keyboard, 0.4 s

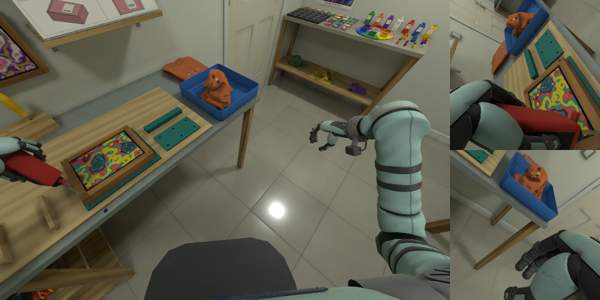R 302 419 322, 0 100 0, -41 0 91, 21, tips 13 23 105, 18 57 105, 4 56 105. L -442 332 188, -22 97 6, -39 -3 -92, 34, tips 26 -14 104, 16 -62 106, 3 -60 105. Base. Camera 574, 1 82 58, 100 -1 0

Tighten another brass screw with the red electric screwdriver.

L> d2 j2 x16
